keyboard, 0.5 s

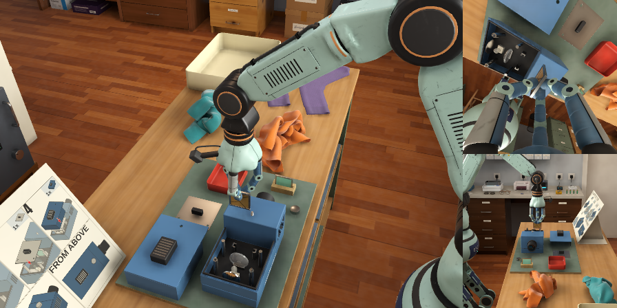R 5 682 696, 1 100 -1, 35 0 94, 2, tips 0 -12 147, 6 5 146, -6 5 146. Base. Camera 1679, -1 64 77, 100 2 0

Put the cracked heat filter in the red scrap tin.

> a15 f18 w107 i4 l1 x2
